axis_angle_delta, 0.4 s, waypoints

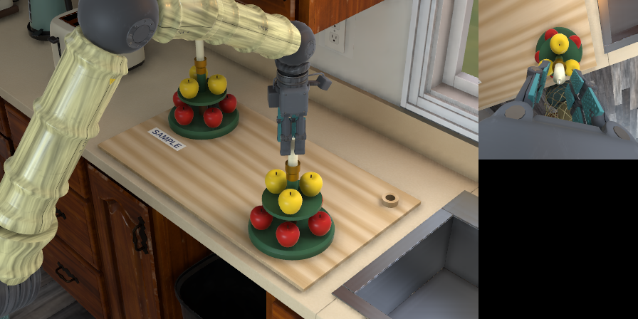R 701 -444 1176, 0 1 -100, -79 -61 -1, 40. Camera -479 -1105 2112, 67 45 -59, 54 -84 -2

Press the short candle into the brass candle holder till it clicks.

position: -4.1 6.4 2.2; rotation: -0.24 -0.97 0.06 0.1; gripper: 8.0
